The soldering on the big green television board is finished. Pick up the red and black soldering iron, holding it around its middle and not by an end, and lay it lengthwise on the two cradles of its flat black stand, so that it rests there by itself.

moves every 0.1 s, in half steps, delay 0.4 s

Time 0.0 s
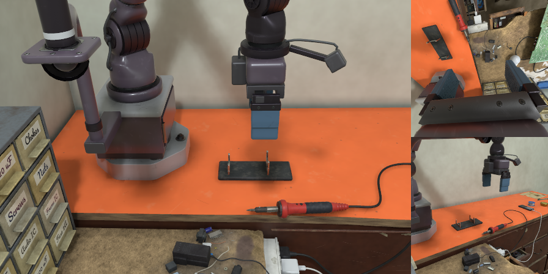C531 R520580392500600500493500400094e477497443

hold
R507506504
R517518510500498500493
R529534518500496502500
R543550525501494504488
R552562531499492504500
R555570532499492502495
R550574531500492502500
R548576530501492504494
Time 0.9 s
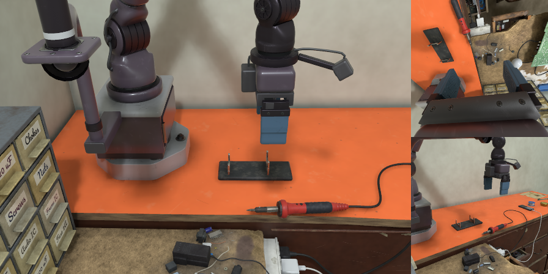C531 R527587396498600500496500400081e482500441

R541580525499492504500
R534586521499492502496
R524582517500492502500
R515574513500494502500
R508558506
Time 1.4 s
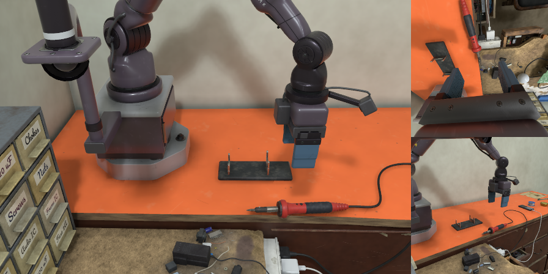C531 R540608404494600500504500400070e497510437

R500540502
R500520500
R500506500
hold
hold
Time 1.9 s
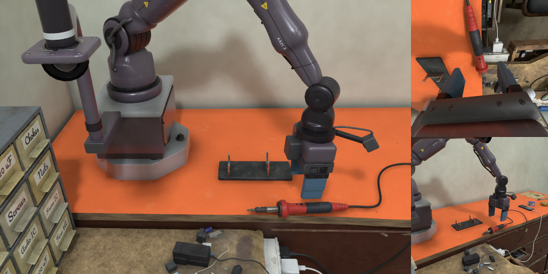C531 R544627407493600499508500400066e506521434

R498518499
R498540499
R496554499
R496560499
R496550499
R498530499
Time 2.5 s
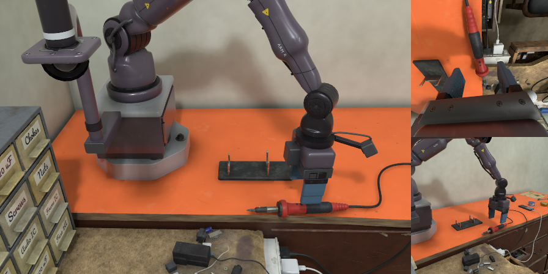C531 R544630407493600499508500400066e508524433

R500512500
hold
hold
R500500500500500500460
R500500500500500500460
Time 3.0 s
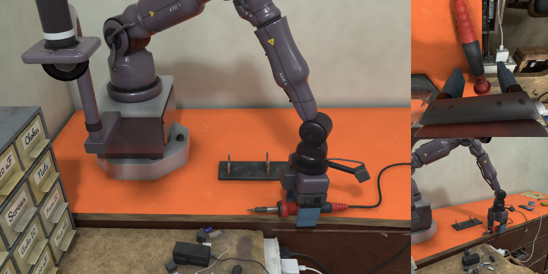C531 R543643407493600499508500400066e511532430

R500500500500500500460
R500500500500500500470
hold
hold
hold
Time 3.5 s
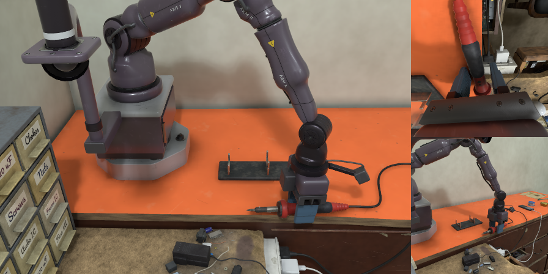C531 R543643407493600499508500400022e511532430

hold
R495484505
R491466512
R484446526500502498500
R474432539500504498500
R467432551501506498500
R459440563501508496500
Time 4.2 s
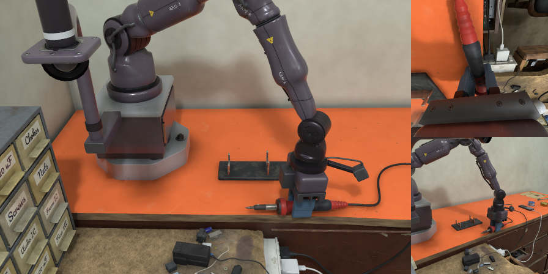C531 R542639408493600499508500400022e510528432

R453452571501510496500
R450464575501510496500
R449480580501510494500
R446496578501510494500
R452514569501508498500
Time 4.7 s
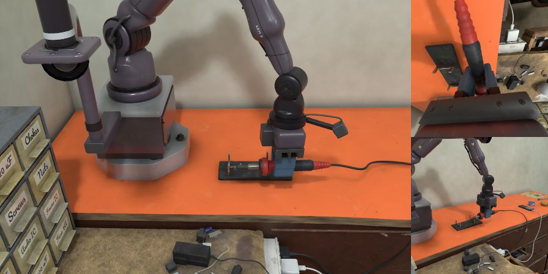C531 R532622423497600499501499400022e499509443

R464526556500506498500
R477530534
R489526515
R497514505
hold
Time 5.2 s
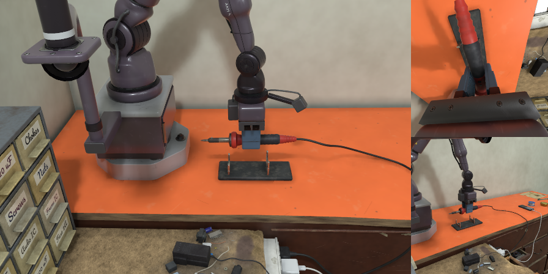C531 R519623443502600499493499400022e496503452

hold
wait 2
R501512498
R501524498
R502532500
R504534499
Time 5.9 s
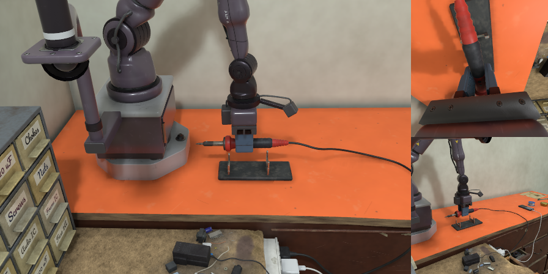C531 R518626445502600499493499400022e499505452

R504528499501500498500
R500518500
R500512500
R500508500
R500504500
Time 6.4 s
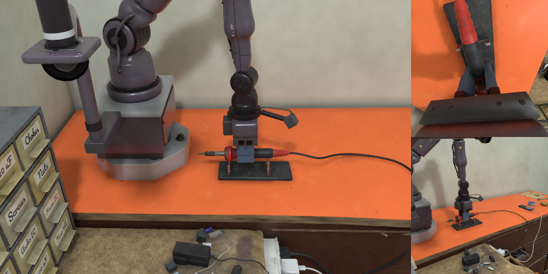C531 R518635444502600500493500400022e505512449

hold
hold
R500502500500500500530
hold
hold
hold
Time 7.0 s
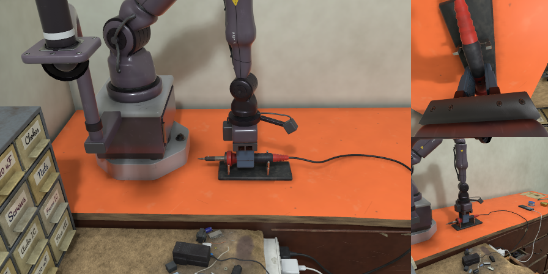C531 R518636444502600500493500400022e506513448

R500490500
R500474500
R500450500
R498424500
R498412500
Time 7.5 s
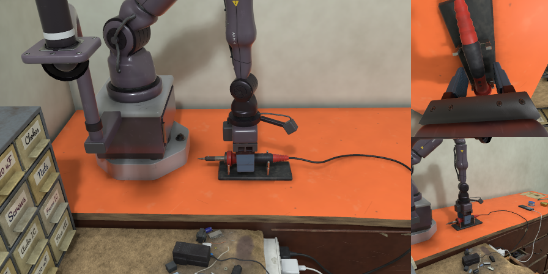C531 R518636444502600500493500400052e506513448

R498414500
R498430500
R500452500
R500474500
hold
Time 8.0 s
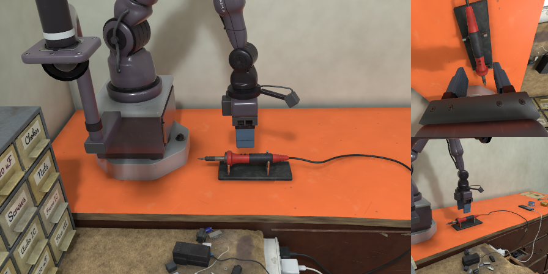C531 R518616444503600500493500400052e488499455

hold
R500500500
hold
hold
hold
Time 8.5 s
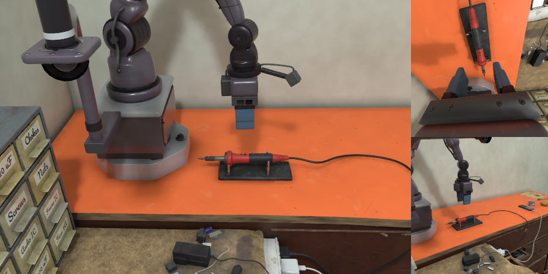C531 R518609444502600500493500400052e482495458

hold
hold
hold
hold
hold
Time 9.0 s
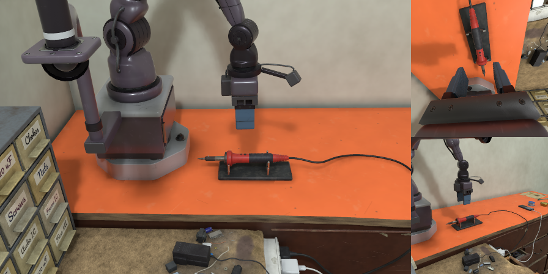C531 R518609444502600500493500400052e482495458

hold
hold
hold
hold
hold
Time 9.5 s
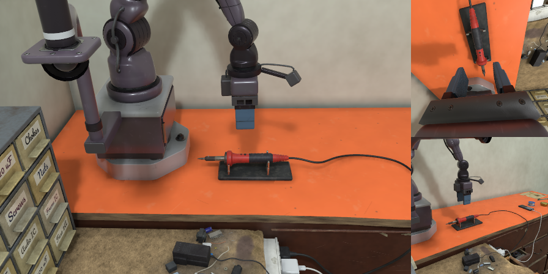C531 R518609444502600500493500400052e482495458

done
